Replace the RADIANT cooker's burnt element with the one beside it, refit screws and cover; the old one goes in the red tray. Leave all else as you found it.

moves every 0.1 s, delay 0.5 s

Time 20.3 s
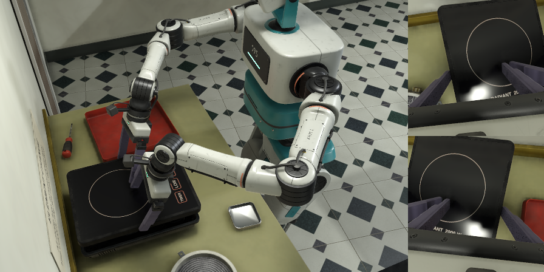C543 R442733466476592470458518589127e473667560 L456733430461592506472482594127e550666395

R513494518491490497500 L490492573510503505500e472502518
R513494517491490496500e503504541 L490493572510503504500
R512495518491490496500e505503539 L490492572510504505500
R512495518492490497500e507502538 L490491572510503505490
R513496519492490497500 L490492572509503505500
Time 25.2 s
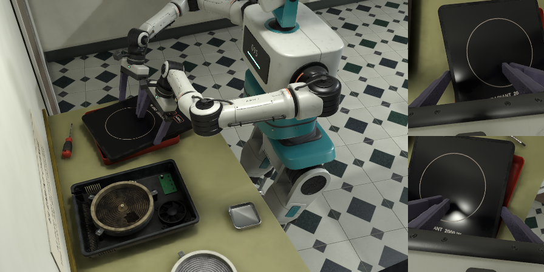C543 R431746557482592466439517577127e492671636 L452746525462593498451482585127e504673457

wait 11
R516499478 L492493519
R513498483 L495493515
R510498489493493495504 L497494510509504506504
R507497495 L499494505507504505500
R503496500 L501492501
R499493505 L503489497
R497482505 L502480496
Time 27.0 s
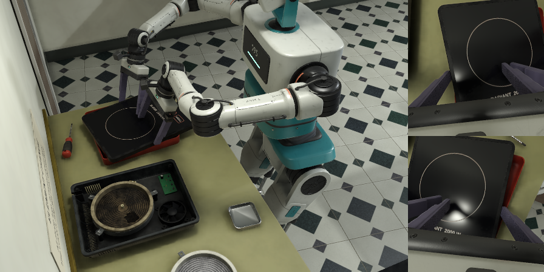C543 R431746557484592464438519576125e493671636 L453745524461592500452480585125e505674455

R497472505 L502475497
R499475502 L501479498
R499483501 L500486499
R499492501 L500493500
hold
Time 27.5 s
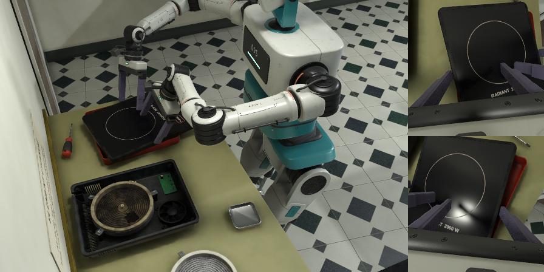C543 R431741559489590458435525572120e494670637 L454740523457590507456472585120e506672447

R500500500
L500500500
R500500500500501500500 L500499499
R501500502500504498500 L500493498499502500500
R501500505501509496495 L501486495498506501491
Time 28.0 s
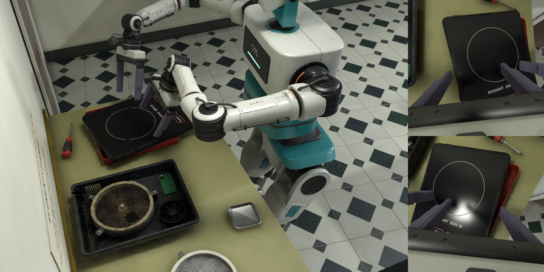C543 R430733560489590459435525572120e494668638 L454733523457590507456473586120e506669447

R502499508501514495500 L501482485494515503500
R503499510501518494489 L502481475490525505481
R504499513502523492500 L503480470487532506500
R505499516503528490488 L504480467484535507471
R506499517502531490500 L504480465483536508500
R506499517502532490494 L503479465483536508489e524480464
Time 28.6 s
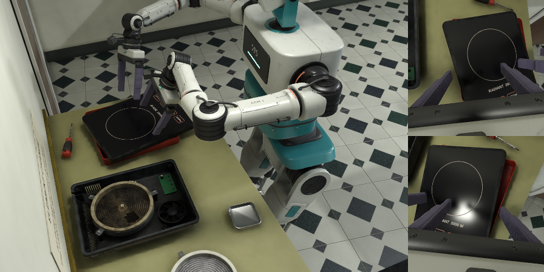C543 R431733562488591461446528580120e495668639 L455728519456590508467476591120e507665443

R505499517502533491500 L503479466482536508500e527479465
R505499518502533492494e505494505 L504480466482535509491
R505499518502533493500 L505479466482535509500
R505498517502533494493 L506479466481535510491
R505499517502533495500 L508480466480534510500
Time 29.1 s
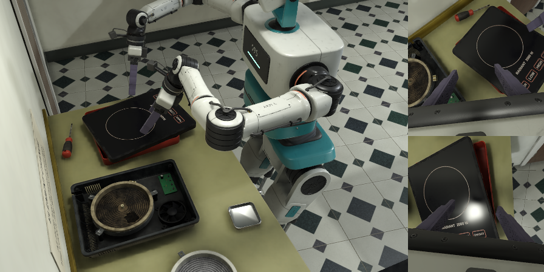C543 R434733570486595471499529596097e498666641 L456717501450586513532504595080e517655422

R505499518501533495494 L510480466480533511493
R505498518501533496500 L513479467479533511500
R505498517501533497494 L517479467479533512495
R506498517501534498500 L521479467479533512500
R506499518501534498494 L526479468478533512500
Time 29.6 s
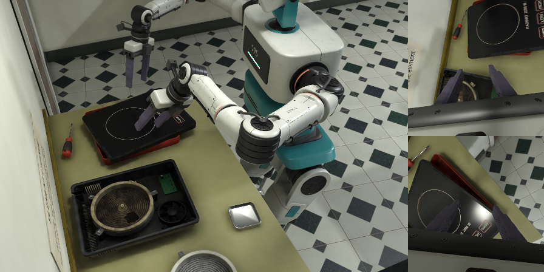C543 R437732580484597484559523577084e501664644 L459705482445581519577542548062e535648405

R505499517501533499500 L532480470478531513500
R505499517501532500496 L537481472479529513500
R505498515500528501500 L538482474480526512500
R504498511500522501500 L536485477482523510500
R502499508500516501500 L526489483486518507500
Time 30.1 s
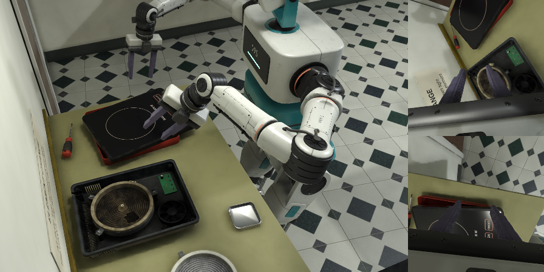C543 R440731590482598496595518526066e504664646 L469693464439576525572565477050e561649392

R501500506500511501500 L516493489491511504500
R500500503500506500500 L507497495495505502500
R500500501501502500497 L502499499
R500500500501500500497
R500500500500500500497
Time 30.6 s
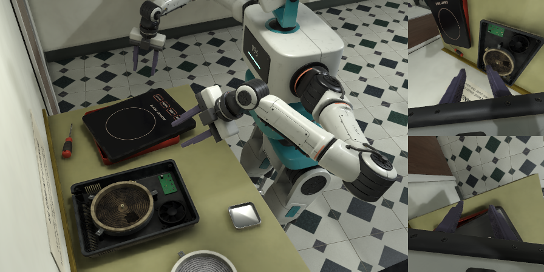C543 R442730597481598505596520480062e507664648 L488684451435571529536561430050e590657389

R500500500500500500497
hold
hold
hold
B500500504
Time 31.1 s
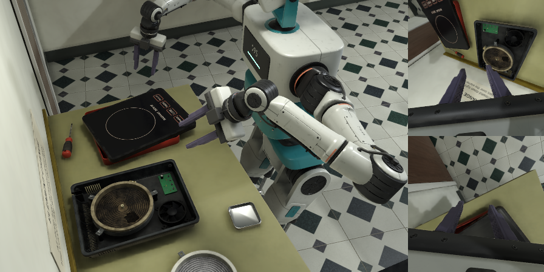C543 R442730598481598507595520475059e507664648 L490683449435571529531559425050e593658389

B501500514
B502500528
R500500499 B503500542
L501500499 B504500554
R499500499 L501500499 B505500563
R499500499e499497500 B506500569
R500500499e499497500 B506501571
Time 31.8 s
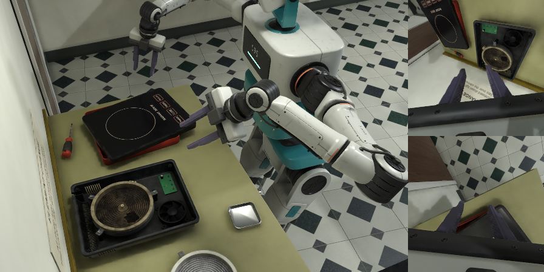C543 R440730594481598506595520478059e501664645 L492683447434571527534559426050e598658390

Re499498501 B506501570
B505500565
B505500558
B504500547
B503500534
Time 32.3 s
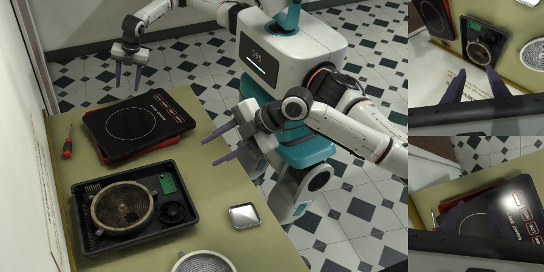C543 R426730560480598502598520500059e472663622 L510683429430571511549559436050e628658398

R500500501 B501500519
L499500501
R500500502
hold
hold
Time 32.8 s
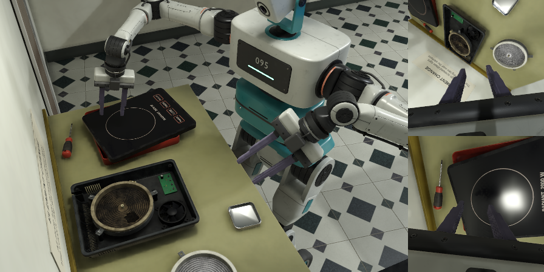C543 R420730525480598497596520521059e453663598 L531684416429571496562559448050e651659410

hold
R492501500
R482503499500501500500
R469505498500503500500
R457507498500504500500
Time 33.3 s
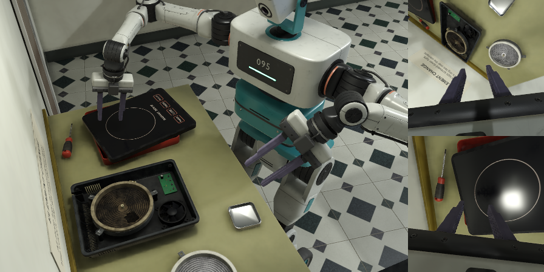C543 R420730522480598497595520523059e453663597 L533684415429571494563559450050e652658411

R450508498500504500500
R448507497500503500500
R449507497500503501500
R453507498500504501500
R464505499
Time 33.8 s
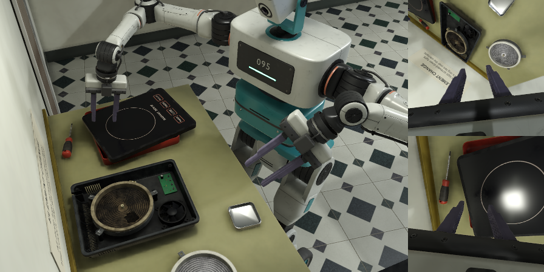C543 R410732522480598497596520520059e450664593 L533684415429571494563559450050e652658411

R476503499499502501500
R488501499
R497500499500500501500
R500500500
hold
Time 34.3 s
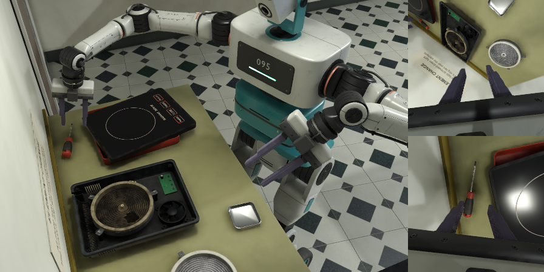C543 R383736521481598499597519514059e445666578 L533684415429571494563559450050e652658411

hold
hold
R499508501
R498517502500500500496
R497528502
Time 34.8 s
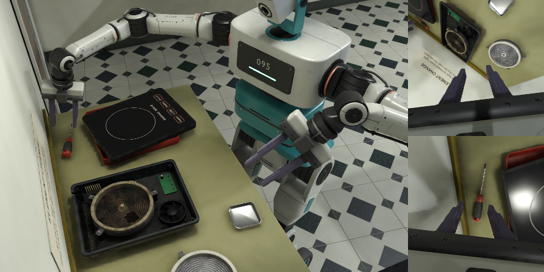C543 R379736521481598498597520513059e444666576 L533684415429571494563559450050e652658411

R497534503500500501486
R498533503
R499526501500500500491
R500520500e499504494
R500515500
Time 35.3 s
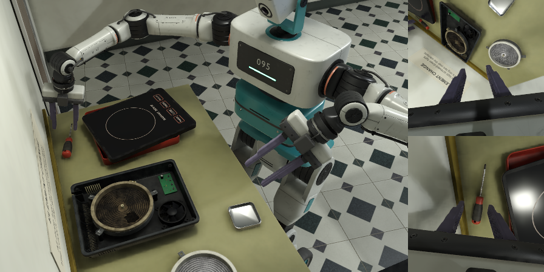C543 R378744522481598499597519513059e444669575 L533684415429571494563559450050e652658411

R499508500
hold
hold
hold
R500499500500500500462
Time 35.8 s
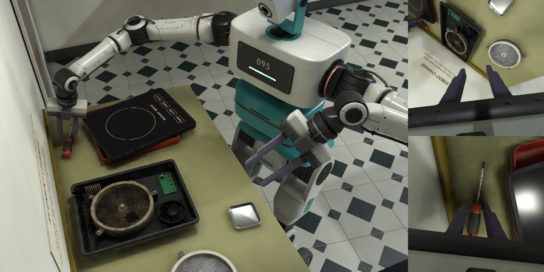C543 R377757522480598499597520513038e444673573 L533684415429571494563559450050e652658411

hold
hold
hold
hold
hold
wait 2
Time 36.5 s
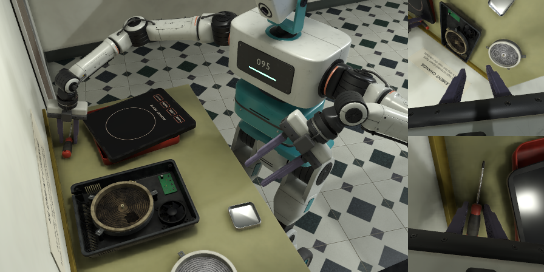C543 R377758522480598499597520513026e444673573 L533684415429571494563559450050e652658411

R500492500 L499500501
R500482500 L498500502
R500467500 L496499504
R501455500 L495499506
R503449498499499499500 L493499509
R508451494499497498500 L491499511
R522463483497492496500 L488499513
R537477474494488493500 L487499514
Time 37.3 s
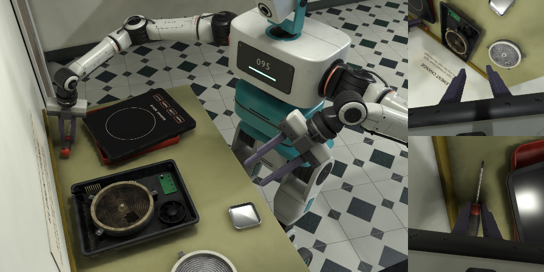C543 R378753522480598499597520513025e444670574 L532684415430571494563559450050e651658410

R544485469492486492500 L486499515
R546488468491485492500 L486498515
R546490467490484492500 L486498516
R546489467490484492500e501498505 L486498516
R547489467490485493500 L486499515
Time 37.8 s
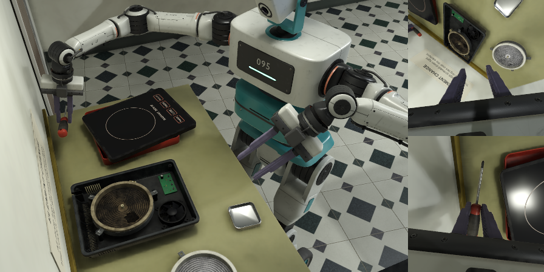C543 R384729517484599493596517521025e445664579 L527683421430571494563559450050e644654406

R547488467489485494500 L486499515
R546488468488485494500 L485499515e477487495
R545487468488486494500 L485499515
R546488468487486495500 L485500515
R546487468487486496500 L485500515500500500497
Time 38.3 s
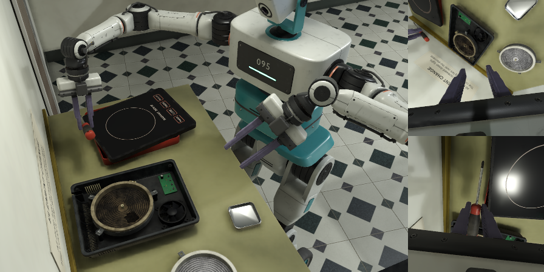C543 R409722499502597474588510546025e446663581 L519682430430571494563559450050e632649401

R546487468487486496500 L485500515
R546487468486487496500 L486500515
R545486468485487497500e498503492 L486500515
R545486469485487497500 L486499514
R545486469485488498500 L487500512e480490502
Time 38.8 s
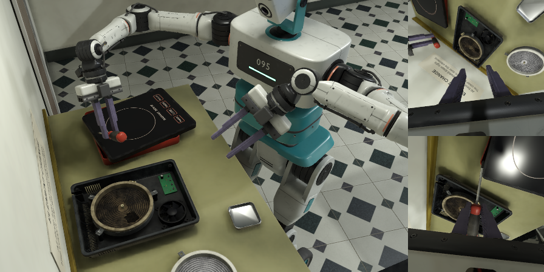C543 R435716481521588457574515566025e446666581 L511682438430571494563559450050e618643399

R545486469485489498500 L489500511
R543486470485490498500 L492500509
R539488473485491499500 L494500507
R530490480488493499500 L495500504
R520493487492496499500 L497500503
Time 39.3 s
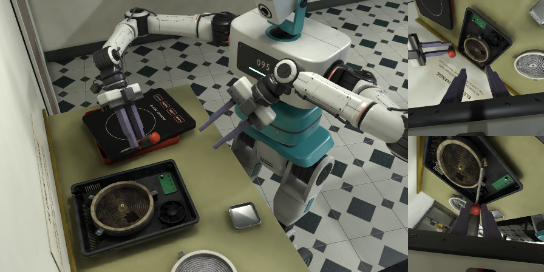C543 R460708464538573443557531576025e444668576 L503682446430571494564559450047e604638399

R510496493496498499500 L499500502
hold
hold
hold
hold
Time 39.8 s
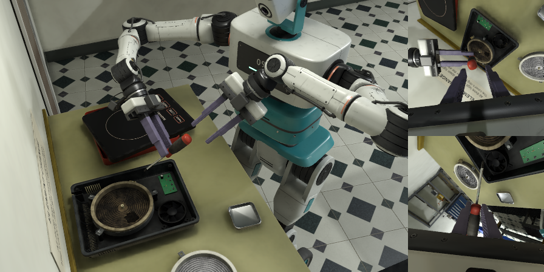C543 R480702449549556434545549575025e444673568 L500682450430571494564559450047e599636400

L495505499
L490510499
L486515499
L483517498
L482519498
L482518498
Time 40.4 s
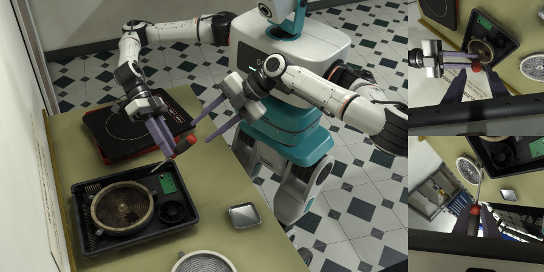C543 R481701448550555433544550574025e444674568 L499683451430571494563559450047e598636400

L485515499
L488512499
L494506499
hold
L500500500
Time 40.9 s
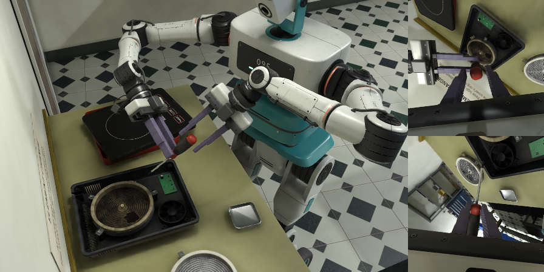C543 R481701448550555433545550574025e444674568 L489692450430571494563559450047e589641400

hold
L500500500500500500460
L500500500500500500460
L501500500500500500460
L500500500500500500460
L500500500500500500473
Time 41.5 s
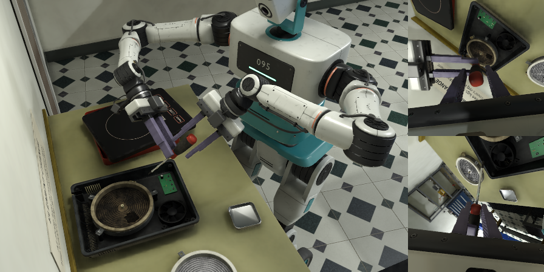C543 R481701448550555433545550574025e444674568 L486695449430571494563559450047e586643400

hold
hold
hold
R500500500500500500527
hold
hold
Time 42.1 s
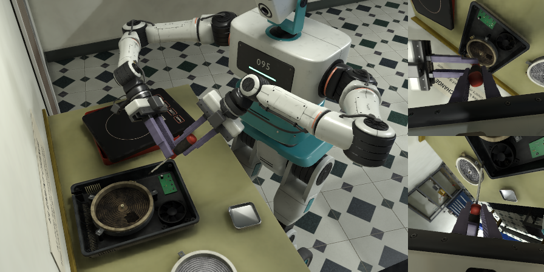C543 R481701448550555433545550574025e444674568 L486695449430571494563559450027e586643400

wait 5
R496496505500500500504
R492490511500500500514
R485484520 L500499501
R481480525500500500518
R483482522
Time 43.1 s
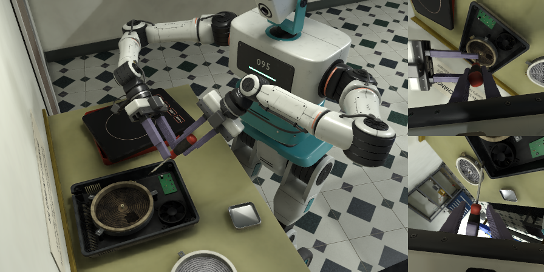C543 R481701448550555433545550574052e444674568 L486695449430571494564559450027e586643400

R489488514
R495494506
hold
hold
hold
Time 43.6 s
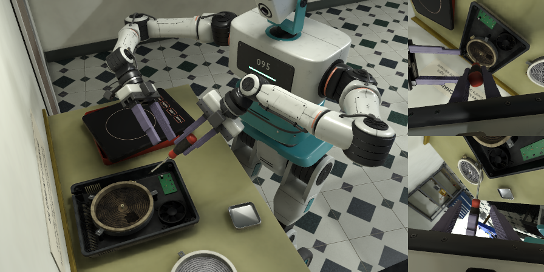C543 R474693458550555433545550574070e445671577 L486695450430571494563559450027e586643400

R505503498498496504500 L504500497500501499500
R511506495496492509495 L509501493499503497500
R519510491493486515500 L515502487497504495500
R525513488490481521492 L520504483496505492500e520494498
R530517486488477524500 L524505479495506490500e524494498
R533518485486474526491 L528504476495507489500e526498498
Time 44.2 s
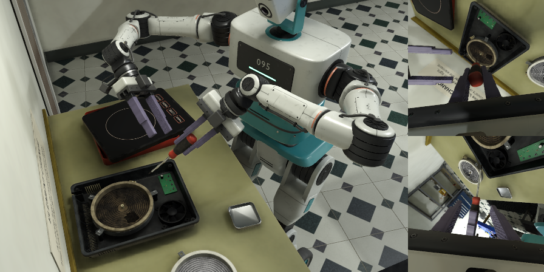C543 R473692460550555433544551574070e445670578 L486695450430571494564558449027e587643400

R535519484486471526500 L530505475495508488500e526500498
R534518484486470526496 L530504475495509488500e524500499
R534519484486470524500 L530505475496509488500e522501500
R534519485486469523496 L531505475496509488500
R534518484486468522500 L531504475496509488500
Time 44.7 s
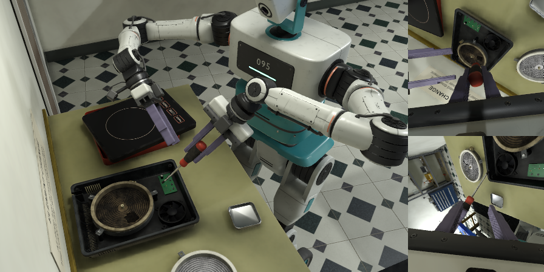C543 R485699454551562440496571570058e443673565 L497697441440580495565546440027e599641398

R534518484486468521496 L531504475497509488500
R534518484486467520500 L530504475497510489500
R534518485486466519496 L530504475498510489500
R534518485486465518500 L531503475498510488500
R534518485486465517496 L531503475498510488500e509499502
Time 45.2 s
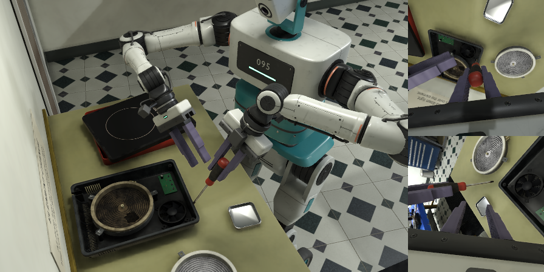C543 R504709445550572453431567528050e445675543 L514700427459591497562526426027e611643398

R534518484487464516500 L530504475499510488500
R534517484487464515497 L530503475499509489500
R531516486488467513500 L527503478499509490500
R526513488490471510500 L523503482500508492500
R519510492492478507500 L516502487500505494500
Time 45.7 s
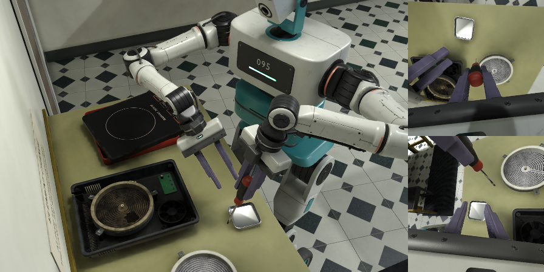C543 R523719436549580466415535460038e454677521 L530702413479598500550510414027e618645398

R513507494495485504500 L510501491500503496500
R506503497497493502500 L505500496
hold
hold
hold
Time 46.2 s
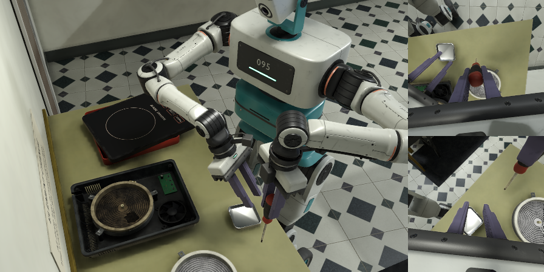C543 R540728428546586478451504413035e467678504 L545704401497600501537502407027e621646399

hold
hold
hold
L499499500
hold
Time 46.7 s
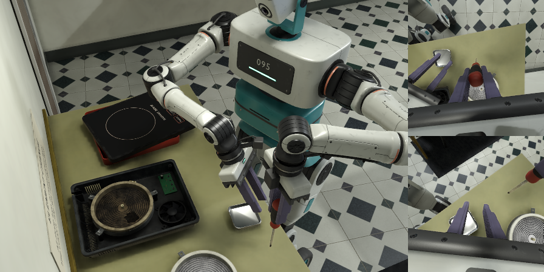C543 R542729427546586479459499409035e469678502 L547704399499600501535501406027e621646399

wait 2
B500500497
B500500490
B500500479
B500500467
R499500500 L499500501499501499500 B500500457
B500500448
